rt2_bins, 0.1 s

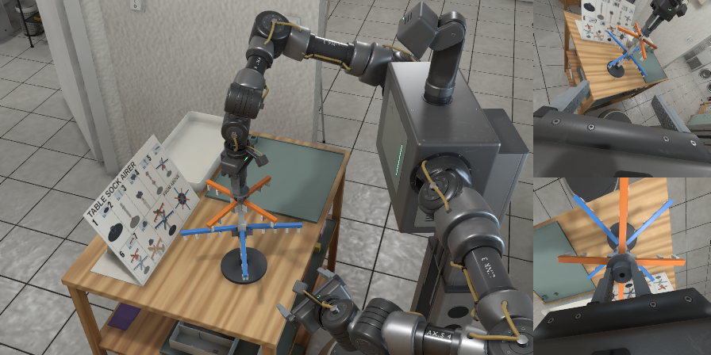R 523 -80 345, 0 0 -100, 43 90 0, 30. L 371 324 389, 34 -79 -52, -77 -55 33, 110. Base. Camera 449 1087 1368, 0 -76 -65, -100 1 -1

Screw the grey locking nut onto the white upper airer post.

0 127 128 125 128 128 128 254 128 128 128 128 128 128 0 128 128 128
